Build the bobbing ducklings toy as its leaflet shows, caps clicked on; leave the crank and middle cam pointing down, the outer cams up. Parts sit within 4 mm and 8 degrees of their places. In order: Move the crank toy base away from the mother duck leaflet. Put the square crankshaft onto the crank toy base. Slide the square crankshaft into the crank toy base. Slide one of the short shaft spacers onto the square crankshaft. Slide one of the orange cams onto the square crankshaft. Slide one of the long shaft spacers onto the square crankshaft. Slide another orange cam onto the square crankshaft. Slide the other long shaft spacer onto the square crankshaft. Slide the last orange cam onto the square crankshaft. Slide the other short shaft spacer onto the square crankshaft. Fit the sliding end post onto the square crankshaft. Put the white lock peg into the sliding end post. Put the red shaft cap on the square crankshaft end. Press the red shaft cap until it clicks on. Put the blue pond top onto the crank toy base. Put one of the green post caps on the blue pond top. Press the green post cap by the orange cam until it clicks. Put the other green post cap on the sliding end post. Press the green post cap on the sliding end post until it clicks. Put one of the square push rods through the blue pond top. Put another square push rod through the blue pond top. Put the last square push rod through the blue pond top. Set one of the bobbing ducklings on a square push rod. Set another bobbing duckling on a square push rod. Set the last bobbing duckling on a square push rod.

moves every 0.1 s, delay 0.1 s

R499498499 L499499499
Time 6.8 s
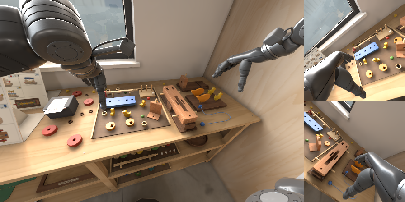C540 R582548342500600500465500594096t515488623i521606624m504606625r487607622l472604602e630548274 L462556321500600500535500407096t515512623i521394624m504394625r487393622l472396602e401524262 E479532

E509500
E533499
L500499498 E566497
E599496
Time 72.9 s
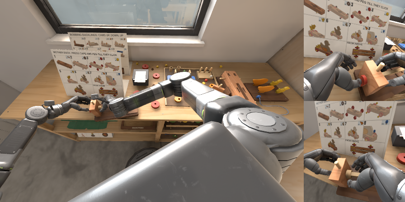C556 R430632327431572489496511599039t515519625i521574626m504573626r488572621l472573610e538587333 L408635330573567512516500401040t515480624i521425625m504425625r488425622l473423610e383594224 E473555

R531461500500501489500e510470514
R535458499500501486500t500497500i500503500m500504500r500504500l500504500e509465514
R539457500500501483500t500491500i500509500m500510500r500510500l500509500e509463513
R542459501500502482500t500489500i500511500m500512500r500512500l501510500e508463510
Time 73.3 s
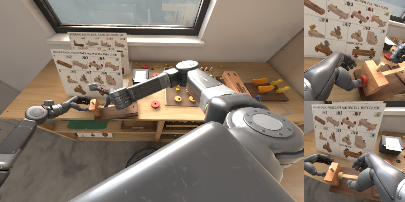C556 R444615327444582491499511599043t515518625i521576626m504576626r488576621l472578610e543572339 L408635330573567512516500401041t515481624i521425625m504425625r488425622l473423610e383594223 E473555

R544461503500502482500e510464508
R547464504500502481500r500504500e514466507
R549469505500501480500l500502500e516466505
R550473507500502480500e520457504 Lt500499500
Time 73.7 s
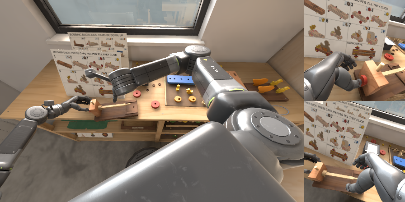C556 R460602328463593492504510599063t515508625i521586626m504586626r488587621l473587610e547561342 L408635330573567512516500401041t515481624i521425625m504425625r488425622l473423610e383594224 E473555

R552478508500502480500e524447501
R554484509500502479500e524445497
R555490511500502479500e525448492
R555496512500503479500e525454490
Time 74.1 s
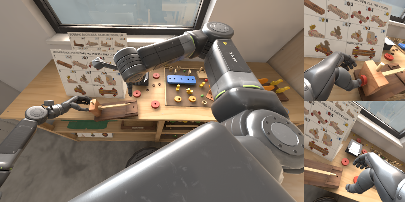C556 R485594332493600494510507599064t515507625i521586626m504586626r488587621l473589609e559538341 L408635330573567512516500401040t515481624i521425625m504425625r488425622l473423610e383594224 E473555

R555503513500503479500e523467490 Lt501500500
R553510513500502479500e521488494
R551517514500502480500e519503497
R549524514500502481500e515508498
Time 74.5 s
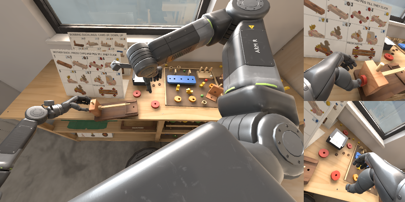C556 R507596338521598493515504599064t515507625i521586626m504586626r488587621l473589609e568531338 L408635330573567512516500401040t515481624i521425625m504425625r488425622l473423610e383594224 E473555

R546528514500502482500
R544533514500502482500
R541537513501502483500
R538540512501502484500
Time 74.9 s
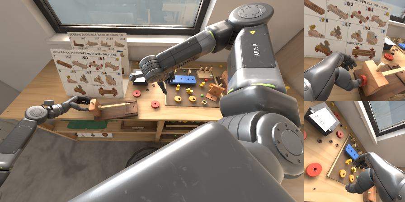C556 R524606343542591492518500598064t515507625i521586626m504586626r488587621l473589609e572534338 L408635330573567512516500401040t515481624i521425625m504425625r488425622l473423610e383594224 E473555

R534542512501502486500
R530542511500502487500e493520504
R526540510500501488500e490520504
R521535508501500490500e490518504
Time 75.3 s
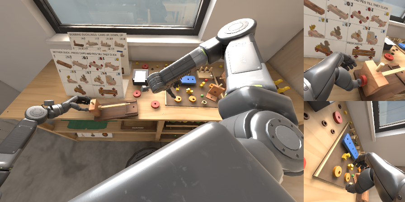C556 R539623348560580491520496598064t515507625i521586626m504586626r488587621l473589609e571544339 L408635330573567512516500401041t515481624i521425625m504425625r488425622l473423610e383594224 E473555

R518532506501500492500e491519503 Lt502500500
R514524504501501494500e493515502
R509516503
R505509501500500498500
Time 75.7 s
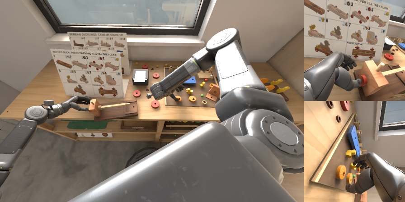C556 R548637351569571490521493598064t515507625i521586626m504586626r488587621l473589609e567552341 L408635330573567512516500401041t515481624i521425625m504425625r488425622l473423610e383594223 E473555

hold
hold
hold
R500505499500502501500
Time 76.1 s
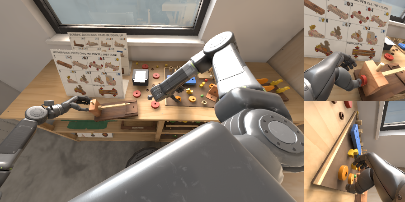C556 R548638351570570490521493598064t515507625i521586626m504586626r488587621l473589609e567553341 L408635330573567512516500401040t515481624i521425625m504425625r488425622l473423610e383594224 E473555

R500512499500504501500
R501515499500504501500
R500514499t500502500i500498500m500497500r500497500l500499500
R500509499500501500500t500508500i500493500m500491500r500491500l500493500 Lt501500500
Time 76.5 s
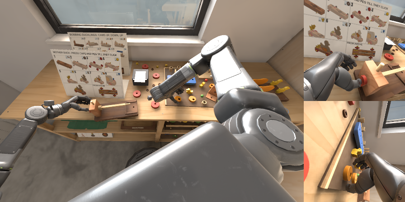C556 R548644351569571487525493597063t515508625i521586626m504586626r488587621l473588609e565557341 L408635330573567512516500401041t515481624i521425625m504425625r488425622l473423610e383594224 E473555

R500505499t500511500i500489500m500488500r500488500l500490500
Rt500501500i499500500m500500499r500495500l500494499
R501500499t501506499i499497499m500499499r500496500l500495500
Rt500502500i500497500m500497500r500498500l500499500
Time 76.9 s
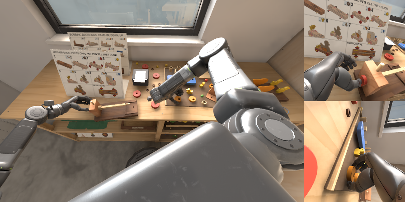C556 R548645351569571487525493596050t515514625i521579626m504579625r488577621l473579609e565558341 L408635330573567512516500401041t515481624i521425625m504425625r488425622l473423610e383594224 E473555

Rm500495500l500498500
Rt500499500i500499500m500499500r500498500l500498500
Rt501505500i500499500r500498500l500497500
Rt501510499i500497499m500501500
